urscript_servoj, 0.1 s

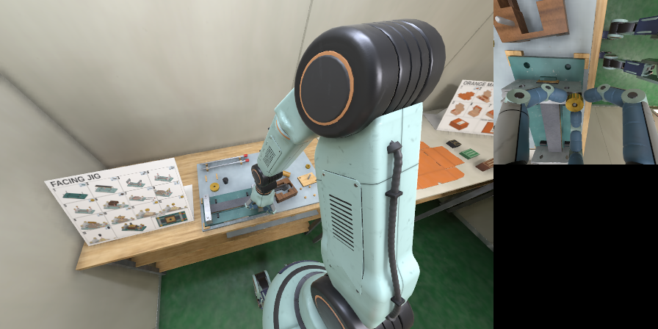R joints -11 22 137 -4 15 -138, 311 64 71, 0 0 -100, -89 46 0, 29, tips 0 -23 132, 20 11 133, -19 12 133. Torso joints 290. Base. Camera 44 192 734, 59 -15 -79, -24 -97 0
servoj([-0.1882, 0.3829, 2.3840, -0.0768, 0.2551, -2.4001])
rq_move(203)
set_thumb([0.000, -0.023, 0.132])
set_index([0.020, 0.011, 0.133])
set_middle([-0.019, 0.012, 0.133])
set_torso([0.290])
set_base([0.000, 0.000, 0.0000])

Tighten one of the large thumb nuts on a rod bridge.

servoj([-0.1890, 0.3808, 2.3896, -0.0859, 0.2447, -2.8181])
rq_move(204)
set_index([0.019, 0.011, 0.133])
set_base([0.000, 0.000, -0.0001])
